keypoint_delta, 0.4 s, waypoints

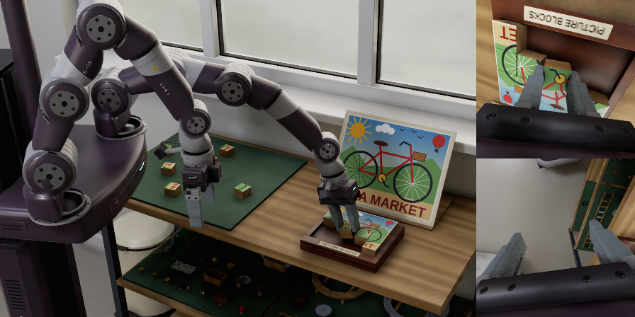R -127 834 1313, 0 100 0, 21 0 98, 94. L 224 1028 1504, 23 96 -16, -80 28 53, 35. Base. Camera 1085, -3 48 88, 100 6 0

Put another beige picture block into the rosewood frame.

R500500500500500500500500500 L499504500492505507512496494 B500500500
